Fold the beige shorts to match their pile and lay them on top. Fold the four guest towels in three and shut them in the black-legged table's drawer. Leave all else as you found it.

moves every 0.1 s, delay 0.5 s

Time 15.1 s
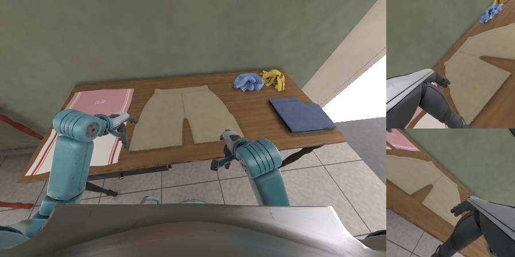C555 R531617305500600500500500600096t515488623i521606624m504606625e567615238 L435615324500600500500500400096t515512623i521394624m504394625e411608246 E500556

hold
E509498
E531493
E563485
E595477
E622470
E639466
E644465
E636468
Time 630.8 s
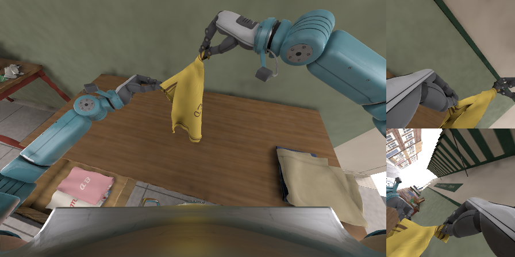C555 R509545351444569546438429533000t518541625i522553626m503544622e612553291 L470572348600506499499504400000t514457624i522452625m504455625e385582263 E500555

R503500499507500500500 L501493500503497511500
R503500499508500501500 L502491500503497511500
R504500498508500501500 L502490499503497511500
R505501499508500500500 L502490499503497511500
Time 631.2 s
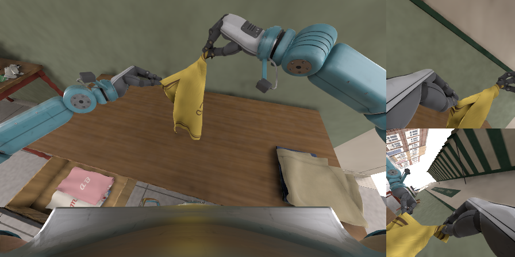C555 R512545350444561556439424522000t518541625i522553626m503544622e615556288 L470568348596527507504510401000t514457624i522452625m504455625e377566267 E500555

R504500499508500500500 L501490499503496511500t506464480
R504500498509500500500 L501491499503496512500
R504500498509500500500 L502491499503496512500
R504500498509500500500 L502490499503497512500
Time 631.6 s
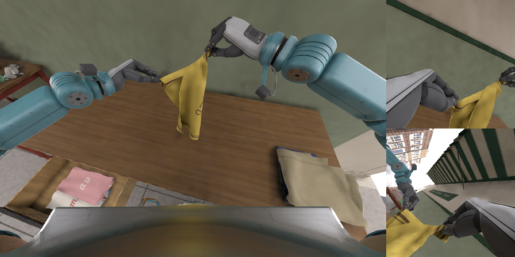C555 R513545350444554563439422513000t518541625i522553626m503544622e616559285 L470565348590541512507515401000t514457624i522452625m504455625e378565268 E500555

R504501499508500500500 L502490499503497512500
R505501499508500500500 L502491499504497512500
R505500499509500500500 L502491499504496512500
R504501499509500500500 L503491498503496512500
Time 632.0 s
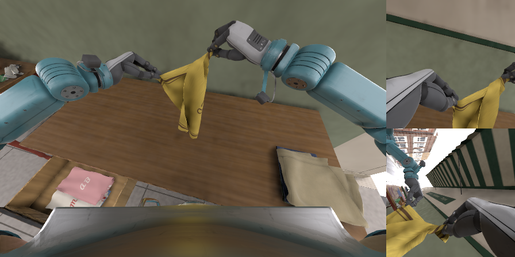C555 R515544350444545569439421503000t518541625i522553626m503544622e617562282 L471562348581555519509520403000t514457624i522452625m504454625e379564272 E500555

R504501499509500500500 L503491498503497512500
R505500499508500500500 L502491499503497512500
R505501499508500500500 L502491499503497512500
R504500499508500500500 L503492499503497512500
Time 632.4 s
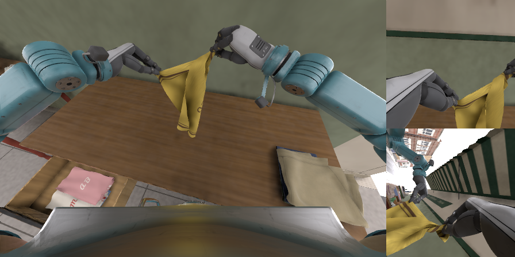C555 R517544349444537574439421493000t518541625i522553626m503544622e618565280 L471558348569567526510527404000t514456624i522452625m504454625e382561277 E500555

R504500499508500500500 L502492499503496511500
R504500499508500500500 L502492499503496511500
R504501499508500500500 L502493499503497511500
R504500499508500500500 L502493500503497511500
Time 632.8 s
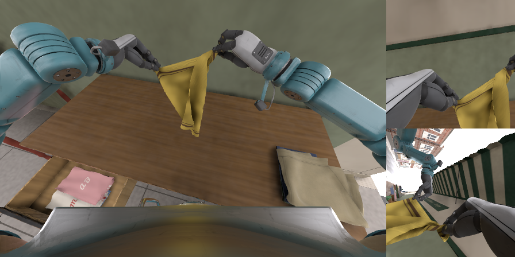C555 R519544349444527578439422483000t518541625i522553626m503544622e618567278 L472555347556577532509533406000t514456624i522451625m504454625e385558283 E500555

R504500499508500500500 L503493499502497511500
R504501499509500500500 L503491499503496513500e513479515
R506501499511500500500 L503489499504495516500e515473516
R506500499512500500500 L503488499505495516500e518475515
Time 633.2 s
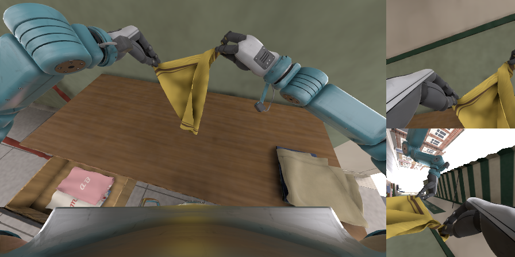C555 R520544349444518581440425474000t518541625i522553626m503544622e618570276 L472552347541583538508538408000t514456624i522450626m504454625e390554289 E500555

R506500499511500500500 L504490499504496515500
R505501499509500500500 L502492499503496513500
R504500499507500500500 L501494499502497510500
R503500500505500500500 L501495499502498507500
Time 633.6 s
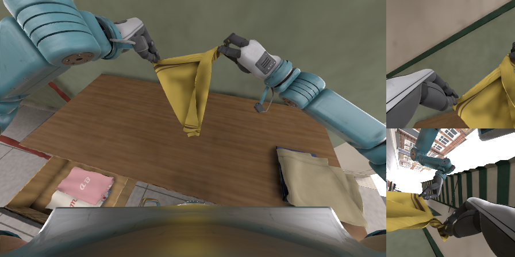C555 R522543348444507582440429464000t518541625i522553626m503544622e618572274 L472548347522587544506544410000t514456624i522450626m504454625e396546295 E500555

R503500500503500500500 L500497500501498505500
R501500500502500500500
L500500500500500501500
R500500500
